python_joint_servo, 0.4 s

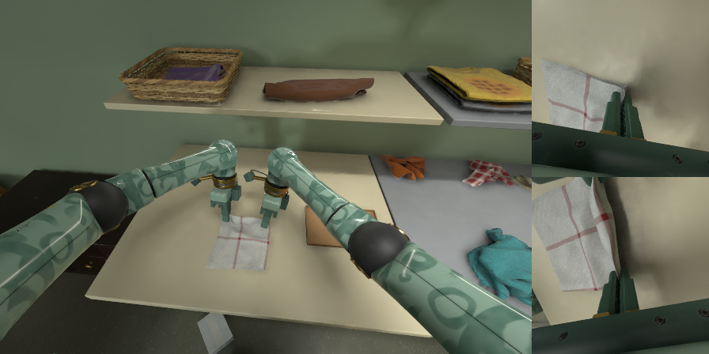R joints 57 -11 -46 42 87 -116 -7, 480 45 847, -29 20 -94, 95 -7 -31, 3. L joints 66 21 -75 63 113 -116 -17, 490 169 846, -30 2 -95, 95 -9 -31, 3. Torso joints 368. Base. Head 6 46. Camera 136 8 1406, 69 7 -72, 10 -99 0
right.servo_j([1.000, -0.191, -0.808, 0.732, 1.522, -2.018, -0.122])
right.gripper.move(0.003)
left.servo_j([1.151, 0.365, -1.315, 1.091, 1.977, -2.026, -0.289])
left.gripper.move(0.003)
torso.move(0.368)
base.move(0.000, 0.000, 0.000)
head.move(0.101, 0.800)

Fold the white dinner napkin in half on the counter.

right.servo_j([1.007, -0.190, -0.806, 0.742, 1.530, -2.036, -0.105])
right.gripper.move(0.026)
left.servo_j([1.160, 0.373, -1.314, 1.106, 1.983, -2.033, -0.278])
left.gripper.move(0.026)
